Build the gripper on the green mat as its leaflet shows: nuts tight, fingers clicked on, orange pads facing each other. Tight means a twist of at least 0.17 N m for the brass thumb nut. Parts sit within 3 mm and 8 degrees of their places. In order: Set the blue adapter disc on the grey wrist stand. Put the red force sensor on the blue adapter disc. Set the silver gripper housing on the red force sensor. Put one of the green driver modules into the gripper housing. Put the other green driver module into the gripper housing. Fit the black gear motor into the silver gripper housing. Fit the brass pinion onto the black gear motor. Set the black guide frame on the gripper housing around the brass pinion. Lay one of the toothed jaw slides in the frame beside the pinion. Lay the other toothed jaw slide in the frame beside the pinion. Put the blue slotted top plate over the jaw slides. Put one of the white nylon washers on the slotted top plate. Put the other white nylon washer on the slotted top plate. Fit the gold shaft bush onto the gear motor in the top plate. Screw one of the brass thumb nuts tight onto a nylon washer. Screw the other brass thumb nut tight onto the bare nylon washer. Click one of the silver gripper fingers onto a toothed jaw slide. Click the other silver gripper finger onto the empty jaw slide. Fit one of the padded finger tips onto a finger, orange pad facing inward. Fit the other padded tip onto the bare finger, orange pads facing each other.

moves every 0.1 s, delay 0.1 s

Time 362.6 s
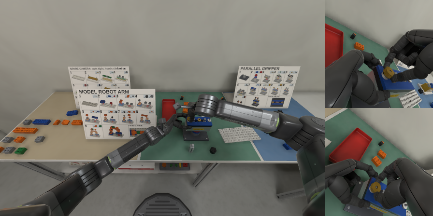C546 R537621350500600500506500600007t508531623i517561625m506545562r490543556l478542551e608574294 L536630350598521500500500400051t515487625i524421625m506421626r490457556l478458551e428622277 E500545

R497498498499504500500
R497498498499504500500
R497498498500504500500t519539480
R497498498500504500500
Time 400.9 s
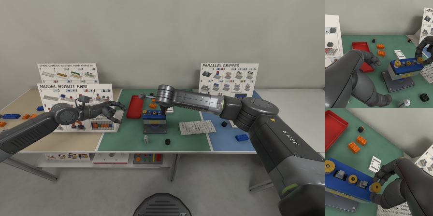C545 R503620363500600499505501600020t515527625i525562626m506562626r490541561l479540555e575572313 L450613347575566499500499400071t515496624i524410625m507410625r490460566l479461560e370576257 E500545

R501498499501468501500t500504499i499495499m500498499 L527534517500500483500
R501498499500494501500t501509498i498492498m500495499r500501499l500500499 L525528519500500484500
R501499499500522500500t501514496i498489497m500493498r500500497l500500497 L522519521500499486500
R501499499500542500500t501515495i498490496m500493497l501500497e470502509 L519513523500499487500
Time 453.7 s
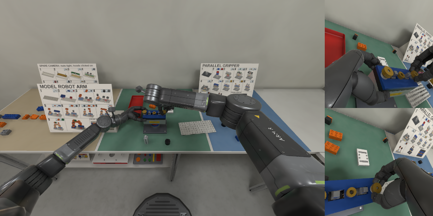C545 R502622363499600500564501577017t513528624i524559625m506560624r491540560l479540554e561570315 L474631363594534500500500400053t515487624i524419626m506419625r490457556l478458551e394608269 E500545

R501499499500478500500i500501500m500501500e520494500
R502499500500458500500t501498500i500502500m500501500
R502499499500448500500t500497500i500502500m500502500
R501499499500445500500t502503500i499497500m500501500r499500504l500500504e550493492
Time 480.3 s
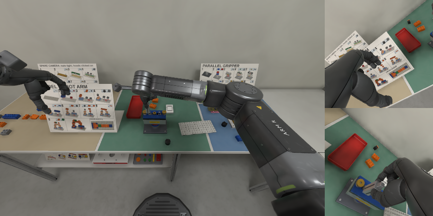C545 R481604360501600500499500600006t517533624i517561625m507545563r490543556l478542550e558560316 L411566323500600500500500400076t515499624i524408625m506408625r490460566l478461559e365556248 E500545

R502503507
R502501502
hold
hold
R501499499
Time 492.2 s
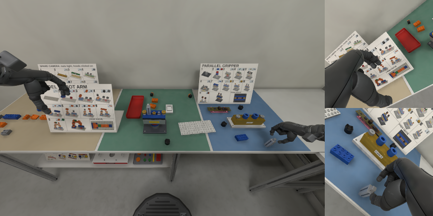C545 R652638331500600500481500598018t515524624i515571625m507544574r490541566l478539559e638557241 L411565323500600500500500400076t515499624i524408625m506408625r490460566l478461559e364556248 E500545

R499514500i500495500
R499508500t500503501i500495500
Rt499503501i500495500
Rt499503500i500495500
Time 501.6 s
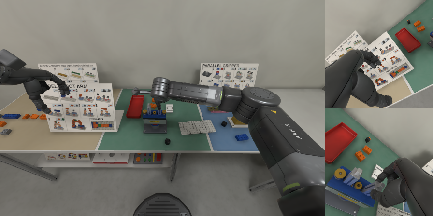C545 R496612364501600501502499600006t517532624i517560625m507545563r490543556l478542551e572563315 L411565323500600500500500400076t515499624i524408625m506408625r490460566l478461559e365556249 E500545

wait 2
R502506500
R502502500
R502499500
R502498499
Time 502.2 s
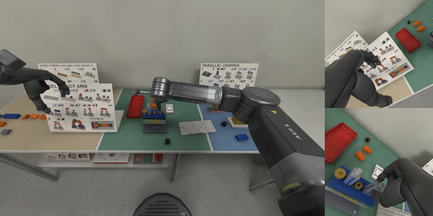C545 R496612364502600501502499600006t517531624i517560625m507545563r490543556l478542551e572563315 L411565323500600500500500400076t515499624i524408625m506408625r490460566l478461559e365556249 E500545

R502497499
R502497499
hold
R501497499
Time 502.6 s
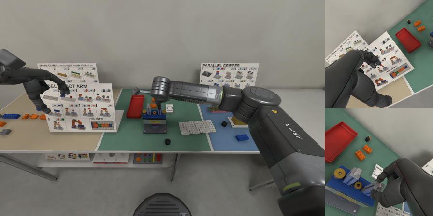C545 R497612363502600500502500600006t517531624i517560625m507545563r490543556l478542551e572563315 L411565323500600500500500400076t515499624i524408625m506408625r490460566l478461559e365556248 E500545

hold
hold
R501499499
R501500499t503522492i502479491
R501501499t501508498i500493498
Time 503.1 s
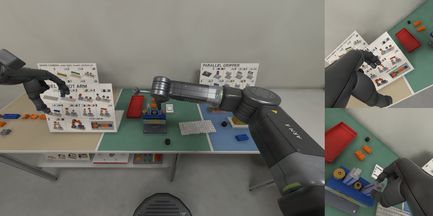C545 R497612363502600500502500600006t517531624i517560625m507545563r490543556l478542551e572563315 L411565323500600500500500400076t515499624i524408625m506408625r490460566l478461559e365556248 E500545

Rt500499500i501500500
Ri501501500
Rt501499500i501502500
Rt500499500i500502500
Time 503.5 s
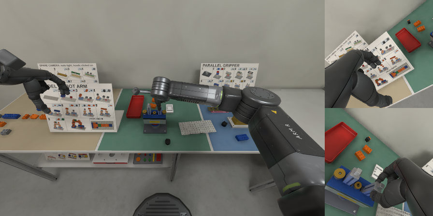C545 R497612364502600500502500600009t516529625i516562626m507545563r490543556l478542551e572563315 L411565323500600500500500400076t515499624i524408625m506408625r490460566l478461559e365556248 E500545

Rt500495500i500506500m500500502r500499501l500499501
R501499499t499494500i499507500m500499506r500497503l500500503
Rr500498506l500499504
Rt499499500m499500506l501497504
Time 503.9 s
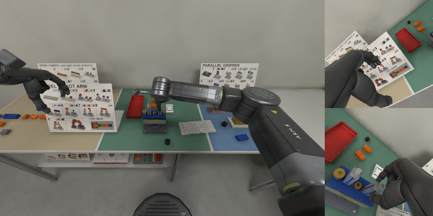C545 R497612364502600500502500600017t516524625i516568626m507544567r490540558l478541553e572563315 L411565323500600500500500400076t515499624i524408625m506408625r490460566l478461559e365556248 E500545

R501497499m499500506r500500503l501498505
R501487499r500500502e499490501
R503476500m500500502r500500502
R510475506501497498500m500500501r500500502l500500502
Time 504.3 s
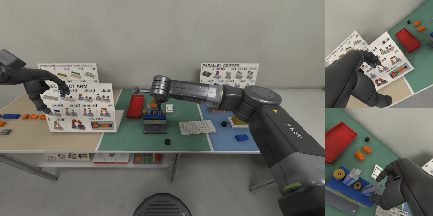C545 R497610364502600500502500600018t515524625i516570626m506544573r490540563l479539558e572562315 L411565323500600500500500400076t515499624i524408625m506408625r490460566l478461559e365556248 E500545

R520484513501493495500m500500501r500500502
R529500521501490493500r500500502
R535516524501489492500
R538526526501488491500
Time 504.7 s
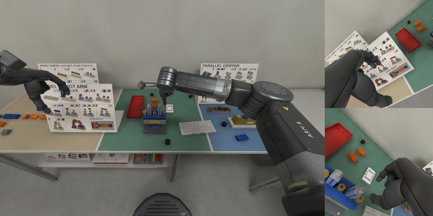C545 R505606370509600502493499600018t515524625i516570626m506543574r490540565l478539560e576558314 L411565323500600500500500400076t515499624i524408625m506408625r490460566l478461559e365556248 E500545

R538528527501487491500e516507495
R537526526502487492500e515506495
R534524524502488493500
R530521520502490493500
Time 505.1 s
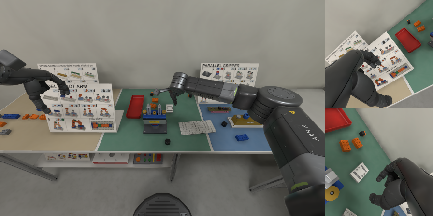C545 R519617381520598506475499597018t515524625i516570626m506543574r490540566l478539560e582561312 L411565323500600500500500400076t515499624i524408625m506408625r490460566l478461559e365556248 E500545

R524517516501493494500
R514509509501496497500
hold
hold
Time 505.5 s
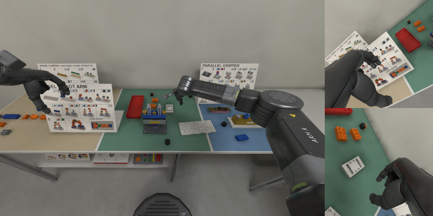C545 R527623387526596509467500594018t515524625i516570626m506543574r490540566l478539560e585564311 L411565323500600500500500400076t515499624i524408625m506408625r490460566l478461559e364555248 E500545

hold
hold
B503500500
B513500500
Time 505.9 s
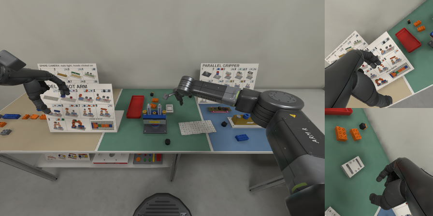C545 R527623387526596509467500594018t515524625i516570626m506543574r490540566l478539560e585564311 L411565323500600500500500400076t515499624i524408625m506408625r490460566l478461559e365555248 E500545

B527500499
B540499499
B547499499
B549499499
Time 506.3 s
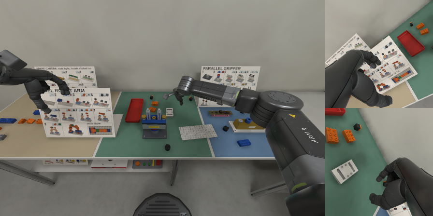C545 R527622388526596510467499594018t515524625i516570626m506543574r490540566l478539560e585564311 L411565324500600500500500400076t515499624i524408625m506408625r490460566l478461559e365556248 E500545

B546500498
B537500498
B524500499
hold
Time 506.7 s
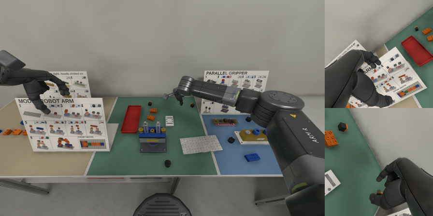C546 R527624385526596509467500594018t515524625i516570626m506543574r490540566l478539560e585564307 L411566322500600499500499400076t515499624i524408625m506408625r490460566l478461559e364555243 E500545

hold
hold
hold
hold
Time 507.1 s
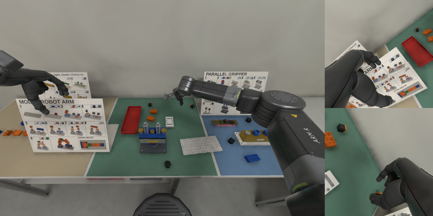C545 R527622387526596510467499594018t515524625i516570626m506543574r490540566l478539560e586564312 L411565322500600500500500400076t515499624i524408625m506408625r490460566l478461559e364555248 E500545

hold
hold
hold
hold
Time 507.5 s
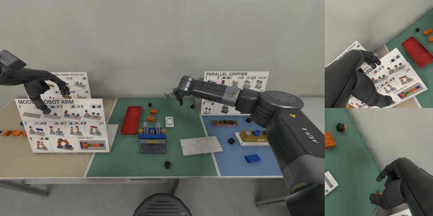C546 R527623387526596509467500594018t515524625i516570626m506543574r490540566l478539560e585564310 L411565323500600499500499400076t515499624i524408625m506408625r490460566l478461559e365556247 E500545

hold
hold
R511503508501497498500
R523506516502494496500
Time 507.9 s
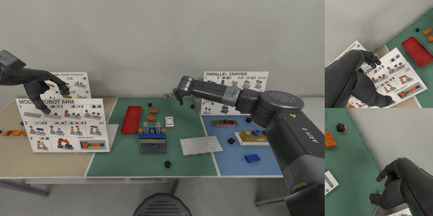C545 R527623387526596509467500594018t515524625i516570626m506543574r490540566l478539560e585564311 L411565323500600500500500400076t515499624i524408625m506408625r490460566l478461559e365555248 E500545

R535509523503491495500
R540510527503489494500
R544512530504488493500
R544513530504488493500
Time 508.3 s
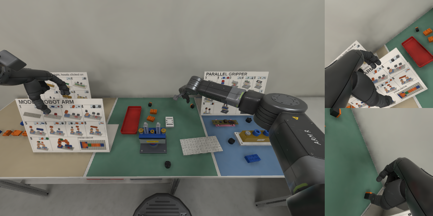C545 R541627397532594516455500589018t515524625i516570626m506543574r490540566l478539560e588565310 L411565323500600500500500400076t515499624i524408625m506408625r490460566l478461559e364556248 E500545

R542518528505487493500
R535524524505487493500e495511500
R523529515505489494500
R512529507504491495500
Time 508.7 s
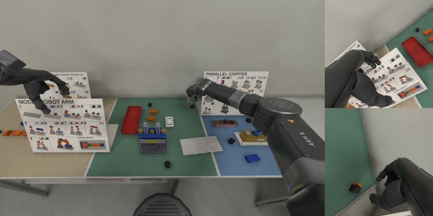C545 R556635408537589527440500580018t515524625i516570626m506543574r490540566l478539560e587569309 L411565323500600500500500400076t515499624i524408625m506408625r490460566l478461559e364555248 E500545

R504519501503494497500
R502507499
hold
hold
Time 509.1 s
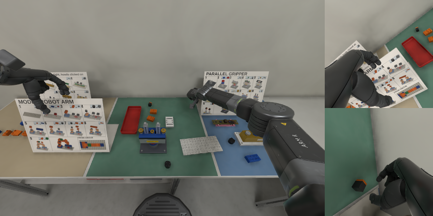C545 R557641409538587533435500576018t515524625i516570626m506543574r490540566l478539560e586573309 L411565322500600500500500400076t515499624i524408625m506408625r490460566l478461559e364555248 E500545

hold
R499509498500501500500
R498518497500502500500
R498523497500502500500
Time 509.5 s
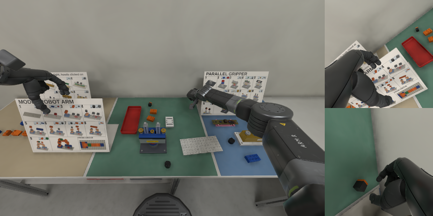C545 R557644409538587532436500577018t515524625i516570626m506543574r490540566l478539560e585574309 L411565323500600500500500400076t515499624i524408625m506408625r490460566l478461559e364555248 E500545

R499520498500502500500t499504500i499497500
R499516498t500506500i500495500
R500511498t500506500i500494500
R501505499t500505500i500494500
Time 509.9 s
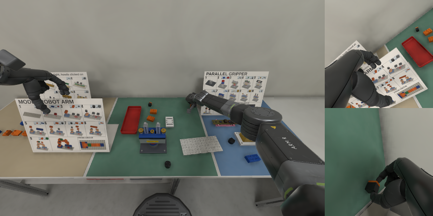C545 R556651409539587531437500578012t515528625i515567626m506543574r490540566l478539560e582579309 L411565323500600500500500400076t515499624i524408625m506408625r490460566l478461559e364555248 E500545

R501502499t500501499i500498499
R501501499t501508498i501492498m500500499r500500499l501500499
Rt502514495i502486495m500500497r500500497l501500497
Rt502518495i502483495
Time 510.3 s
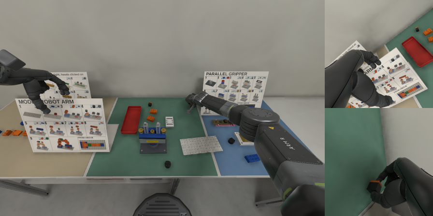C545 R556652409539587531437500578010t515529624i515565625m506544574r490540565l479539559e581580309 L411565323500600500500500400076t515499624i524408625m506408625r490460566l478461559e364556248 E500545

Rm500500497r500500497l501500497
Rm500500497r500500497l501500497
Rm500500497
Rm500500497r500500497l500500498
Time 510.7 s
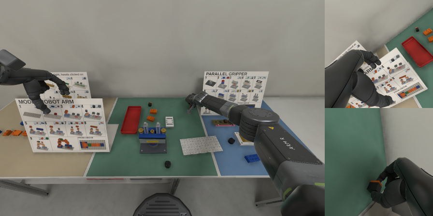C545 R556653409539587531437500578009t515530624i515564625m506544570r490540561l479539555e581580309 L411565323500600500500500400076t515499624i524408625m506408625r490460566l478461559e364556248 E500545

R501497499m500500497r500501497l500500498
R501491499
R500482497m500500497r500501498l500501498
R497475493500498500500
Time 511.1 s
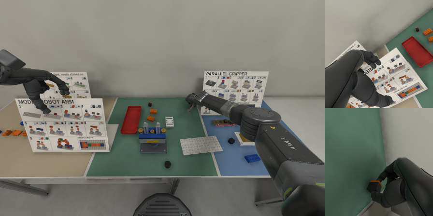C545 R556651408539587531437500578009t515530624i515564625m506544566r490541558l479539553e581579309 L411565323500600500500500400076t515499624i524408625m506408625r490460566l478461559e364555248 E500545

R491473485500496500500e522482497
R484474477500493500500i503483494m500501498r499501499l500501499e525482494
R477475469500490500500e526483492
R473475464500489501500e525485491
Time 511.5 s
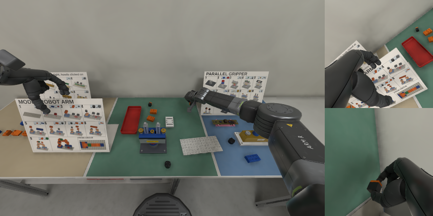C545 R552641402537586534432500574010t515530624i515564625m506544564r490541557l478541552e589573307 L411565322500600500500500400076t515499624i524408625m506408625r490460566l478461559e364556248 E500545

R471474461500488501500r500502499l500501499
R470474460499488500500
R470473460499487500500
R469473460499487500500
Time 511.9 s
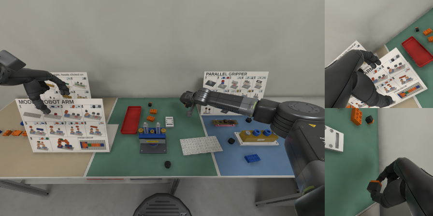C545 R540631388531586540421500562010t515530624i515564625m506545563r490543556l478542551e599568304 L411565323500600500500500400076t515499624i524408625m506408625r490460566l478461559e364555248 E500545

R470473459500487500500
R470472460500487500500
R470472460499487501500
R470473460499488501500e502484500
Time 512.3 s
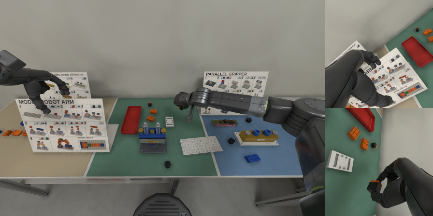C545 R528621373524586545412500547010t515530624i515564625m506545563r490543556l478542551e604563301 L411565323500600500500500400076t515499624i524408625m506408625r490460566l478461559e364556248 E500545

R470473460499488500500
R470473460500487500500
R470473460500487500500
R470473460499488500500
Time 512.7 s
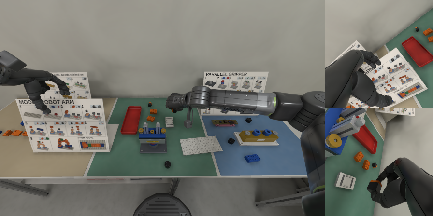C545 R515611357515586548405500531010t515530624i515564625m506545563r490543556l478542551e604558302 L411566323500600500500500400076t515499624i524408625m506408625r490460566l478461559e364555248 E500545

R471474461499488500500
R471473462500487500500e489482507 Le500500501
R472475463500488500500
R474476465499489500500
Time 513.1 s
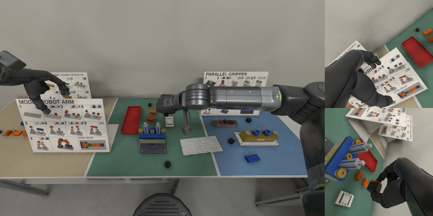C545 R503600342507586550401500515010t515530624i515564625m506545563r490543556l478542551e601552304 L411565323500600500500500400076t515499624i524408625m506408625r490460566l478461559e364555248 E500545

R479485471499490500500
R487499481500491500500
R493508489500493501500
R498507495
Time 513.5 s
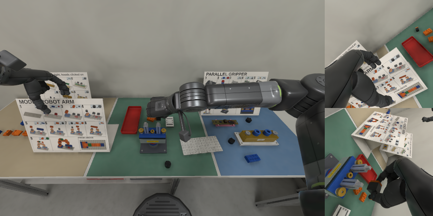C545 R495597332501587550400500501010t515530624i515564625m506545563r490543556l478542551e597548306 L411565323500600500500500400076t515499624i524408625m506408625r490460566l478461559e365555248 E500545

R500502498500498501500
hold
R501500499
hold
hold
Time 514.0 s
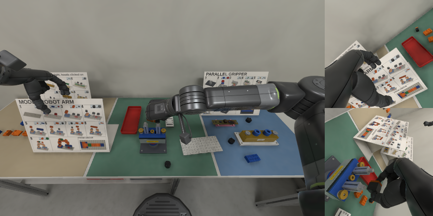C545 R494598331499587550400500499010t515530624i515564625m506545563r490543556l478542551e597550306 L411565323500600500500500400076t515499624i524408625m506408625r490460566l478461559e365555248 E500545

hold
hold
R501499500
hold
R501499500
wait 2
R502500499500501500500
R502503499500502500500
R502505498500503500500
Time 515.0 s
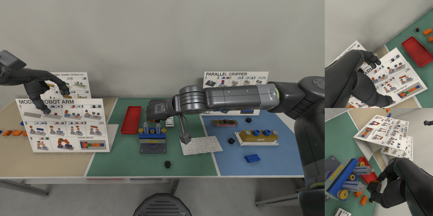C545 R495598331499587550400500499010t515530624i515564625m506545563r490543556l478542551e597550306 L411565323500600500500500400076t515499624i524408625m506408625r490460566l478461559e365555248 E500545

R501506498
R501505499501502500500
R501505499
R501505499
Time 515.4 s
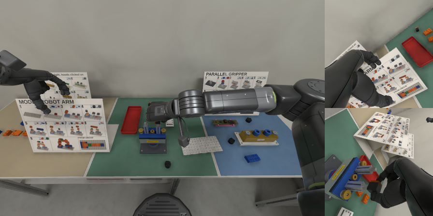C545 R495601331501586551400500503010t515530624i515564625m506545563r490543556l478542551e596552307 L411565323500600500500500400076t515499624i524408625m506408625r490460566l478461559e365555248 E500545

R501506499
R501506499
R501506499
R501505499
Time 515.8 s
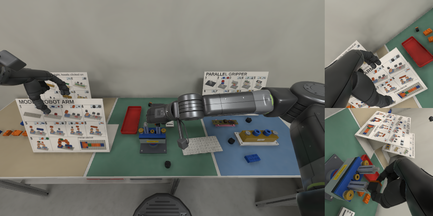C545 R495604331501586551400500503010t515530624i515564625m506545563r490543556l478542551e596553307 L411565323500600500500500400076t515499624i524408625m506408625r490460566l478461559e365555248 E500545

R501505499
R501504499
hold
hold
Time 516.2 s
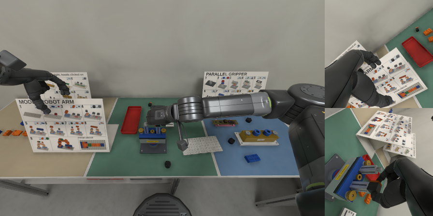C545 R495606331501586551400500503010t515530624i515564625m506545563r490543556l478542551e596555307 L411565323500600500500500400076t515499624i524408625m506408625r490460566l478461559e365555248 E500545

hold
Rt501509498i501492498
Rt499500500i500499500
Rt500499500i500501500
Rt500498500i500501500
Ri500502500
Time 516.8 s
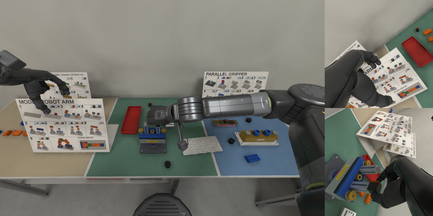C545 R495606331501586551400500503013t514528625i515566626m506545563r490543556l478542551e596555307 L411565323500600500500500400076t515499624i524408625m506408625r490460566l478461559e365555248 E500545

Rt500498500i500502500
Rt501494500i500506500m500498503r500498504l500499503
Rt501495500i500504500m500498507r500499503
Ri500503500m500499509r500498507l501498506
Rr500500504l500499503
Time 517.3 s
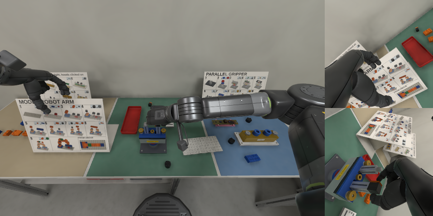C545 R495606331501586551400500503019t515523625i515571626m506543566r490542558l478541553e596555307 L411565323500600500500500400076t515499624i524408625m506408625r490460566l478461559e365555248 E500545

Rm500500502r500500504l500500503
Rm500500502r500500502l500500502
R502494500m500500502r500500502
R503483501r500500502
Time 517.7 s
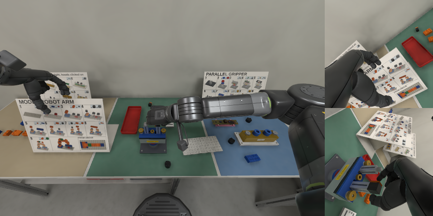C545 R495606331501586551400500503020t515522624i515572626m506543572r490541563l478540557e596555307 L411565323500600500500500400076t515499624i524408625m506408625r490460566l478461559e365555248 E500545

R512480505r500500502l501500501e511483494
R527488513r500499501 Le500500500
R541500520r500499501
R549509525l500499501
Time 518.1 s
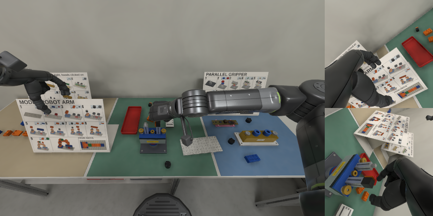C545 R499601333501586551400500503021t515522624i515572626m506543574r490541566l479540559e601551304 L411566323500600500500500400076t515499624i524408625m506408625r490460566l478461559e365555248 E500545

R551511526
R551513527
R550514526e526501475
R551514526
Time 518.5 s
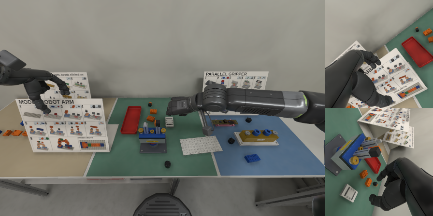C545 R518604343501586551400500503021t515522624i515572626m506543574r490540566l478539560e614552294 L411565323500600500500500400076t515499624i524408625m506408625r490460566l478461559e364555248 E500545

R551513526
R549513525
R544511523
R537509519
